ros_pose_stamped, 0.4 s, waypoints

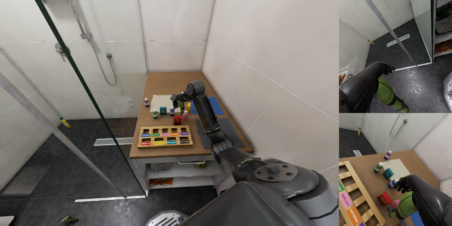R 543 -328 971, -1 0 -100, 100 0 -1, 57, tips 15 11 125, 21 83 125, 4 83 125, -12 83 122, -27 86 109. L 281 321 724, -17 0 -98, -98 0 17, 96, tips 15 12 123, 21 -106 124, 4 -106 125, -13 -107 122, -28 -104 102. Base. Head -27 42. Camera 96 -38 1423, 66 -34 -67, -45 -89 0
right_pose: {position: {x: 0.5426, y: -0.3281, z: 0.9713}, orientation: {x: -0.707, y: -0.707, z: 0.002, w: 0.003}}
right_gripper: {position: 0.0568}
right_thumb: {thumb_x: 0.0146, thumb_y: 0.0110, thumb_z: 0.1246}
right_index: {index_x: 0.0210, index_y: 0.0828, index_z: 0.1255}
right_middle: {middle_x: 0.0041, middle_y: 0.0829, middle_z: 0.1253}
right_ring: {ring_x: -0.0124, ring_y: 0.0834, ring_z: 0.1217}
right_little: {little_x: -0.0275, little_y: 0.0857, little_z: 0.1089}
left_pose: {position: {x: 0.2806, y: 0.3206, z: 0.7236}, orientation: {x: 0.704, y: -0.705, z: -0.063, w: 0.060}}
left_gripper: {position: 0.0960}
left_thumb: {thumb_x: 0.0150, thumb_y: 0.0120, thumb_z: 0.1231}
left_index: {index_x: 0.0211, index_y: -0.1057, index_z: 0.1242}
left_middle: {middle_x: 0.0040, middle_y: -0.1062, middle_z: 0.1253}
left_ring: {ring_x: -0.0126, ring_y: -0.1069, ring_z: 0.1215}
left_little: {little_x: -0.0282, little_y: -0.1044, little_z: 0.1022}
base: {forward: 0.0000, left: 0.0000, turn_left: 0.000}
head: {pan: -0.471, tilt: 0.732}

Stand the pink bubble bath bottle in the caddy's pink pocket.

right_pose: {position: {x: 0.5741, y: -0.4001, z: 0.9451}, orientation: {x: -0.710, y: -0.705, z: 0.002, w: 0.002}}
right_gripper: {position: 0.0571}
right_thumb: {thumb_x: 0.0146, thumb_y: 0.0102, thumb_z: 0.1246}
right_index: {index_x: 0.0210, index_y: 0.0835, index_z: 0.1257}
right_middle: {middle_x: 0.0040, middle_y: 0.0820, middle_z: 0.1249}
right_ring: {ring_x: -0.0124, ring_y: 0.0832, ring_z: 0.1217}
left_pose: {position: {x: 0.2808, y: 0.3203, z: 0.7236}, orientation: {x: 0.704, y: -0.705, z: -0.063, w: 0.060}}
base: {forward: -0.0002, left: 0.0000, turn_left: 0.000}
head: {pan: -0.474, tilt: 0.730}
